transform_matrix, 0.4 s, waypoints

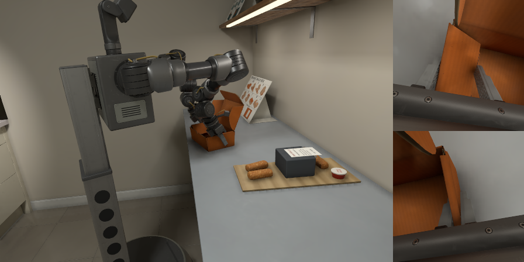R 497 -104 31, 46 -4 -89, -9 -100 0, 9. L 508 93 61, 50 -4 -87, -8 -100 0, 58. Base. Camera -139 -1092 490, 42 85 -31, 88 -46 -8
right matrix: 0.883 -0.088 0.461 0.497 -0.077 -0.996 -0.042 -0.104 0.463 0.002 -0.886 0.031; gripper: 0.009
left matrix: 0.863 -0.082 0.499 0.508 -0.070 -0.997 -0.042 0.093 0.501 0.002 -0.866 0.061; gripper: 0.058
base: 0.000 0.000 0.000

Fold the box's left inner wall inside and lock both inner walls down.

right matrix: 0.862 -0.092 0.498 0.498 -0.078 -0.996 -0.049 -0.104 0.501 0.003 -0.866 0.021; gripper: 0.000
left matrix: 0.867 -0.082 0.491 0.514 -0.072 -0.997 -0.039 0.100 0.493 -0.001 -0.870 0.050; gripper: 0.036
